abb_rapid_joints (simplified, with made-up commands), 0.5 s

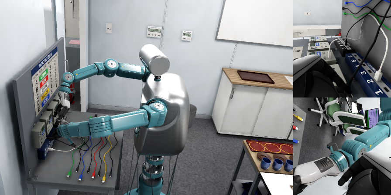R joints 109 -8 -119 40 -12 51 62, 583 147 322, 48 38 -79, -61 79 0, 13, tips 15 27 124, 15 67 126, 6 44 74. L joints 102 39 -127 89 13 -1 25, 618 153 181, 73 0 -68, -1 100 -2, 1, tips 14 -36 124, 16 -59 125, 7 -45 63. Torso joints 357. Base. Camera 155 1372 1138, -4 -89 -46, -99 -1 10
T_ROB_R: MoveAbsJ [108.6,-8.2,-118.9,40.5,-11.6,51.1,61.7], v10, fine, tool0;
T_ROB_R: g_MoveTo 13.4;
T_ROB_R: Set_thumb [15.4,26.9,124.4];
T_ROB_R: Set_index [15.1,66.7,125.5];
T_ROB_R: Set_middle [6.5,43.7,74.2];
T_ROB_L: MoveAbsJ [102.2,38.7,-126.9,89.4,12.7,-1.2,25.1], v10, fine, tool0;
T_ROB_L: g_MoveTo 0.7;
T_ROB_L: Set_thumb [14.4,-36.0,124.5];
T_ROB_L: Set_index [15.7,-58.5,125.3];
T_ROB_L: Set_middle [6.8,-44.9,62.7];
Set_torso [356.6];
Set_base [0.0,0.0,0.0];

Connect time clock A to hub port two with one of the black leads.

T_ROB_R: MoveAbsJ [108.6,-8.1,-118.9,40.5,-11.6,51.0,61.7], v10, fine, tool0;
T_ROB_R: g_MoveTo 12.8;
T_ROB_R: Set_thumb [15.3,27.0,124.4];
T_ROB_R: Set_index [15.0,66.4,125.5];
T_ROB_R: Set_middle [6.4,43.0,73.7];
T_ROB_L: MoveAbsJ [104.2,36.6,-129.7,87.0,15.8,0.9,28.0], v30, fine, tool0;
T_ROB_L: g_MoveTo 0.0;
T_ROB_L: Set_thumb [14.8,-42.7,122.9];
T_ROB_L: Set_index [16.8,-51.3,123.1];
T_ROB_L: Set_middle [6.7,-45.0,62.7];
Set_base [0.2,0.0,0.0];
